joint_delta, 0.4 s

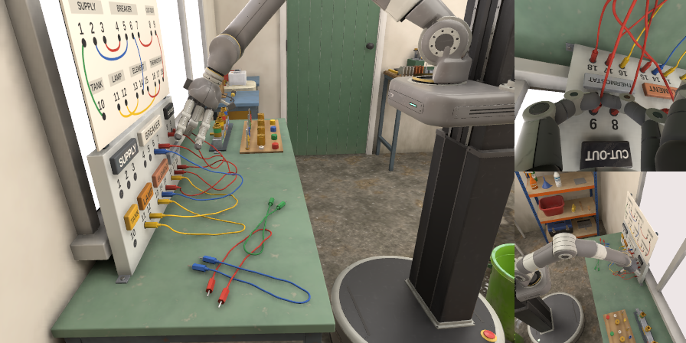R joints 29 46 24 94 -13 16 -110, 781 -83 167, 53 12 -84, -16 99 4, 0, tips 0 -12 157, 30 121 160, 0 11 160, -30 124 157. Torso joints 818. Camera 623 925 479, -5 -91 -41, -100 7 -4

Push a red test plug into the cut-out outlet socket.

R488516495465494515498500t500504497i500499501m500489496r500494505
